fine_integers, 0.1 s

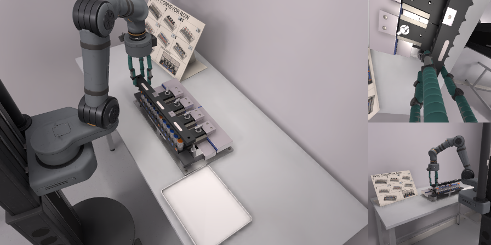R 421 238 981, -2 -2 -100, -34 -94 2, 52. Base. Camera 209 -660 1746, 27 60 -75, 92 -40 1
42126,23809,98065,30705,-5463,-224,5167,0,0,0

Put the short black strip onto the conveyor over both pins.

45395,23806,97365,30509,-5846,4,4255,0,-3,0
